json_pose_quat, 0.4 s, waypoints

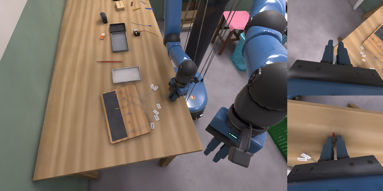R 512 30 14, 13 -9 -99, 56 83 0, 14. L 816 216 331, 28 0 -96, -24 -97 -7, 14. Camera 976 100 739, -47 -25 -85, -48 88 0
{"right": {"position": [0.512, 0.030, 0.014], "rotation": [0.073, 0.294, 0.953, -0.022], "gripper": 0.014}, "left": {"position": [0.816, 0.216, 0.331], "rotation": [0.017, -0.982, 0.126, -0.142], "gripper": 0.014}}

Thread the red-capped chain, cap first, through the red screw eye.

{"right": {"position": [0.513, 0.030, 0.013], "gripper": 0.000}}
